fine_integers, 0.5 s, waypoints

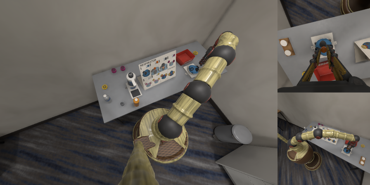R 527 -640 185, 0 1 -100, 2 100 1, 22. Base. Camera 37 166 936, 40 -10 -91, -25 -97 0
52681,-64004,18451,-315,-31394,-165,2177,0,0,0

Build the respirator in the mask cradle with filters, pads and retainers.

52470,-65240,15896,-299,-31404,28,1718,-72,-35,1
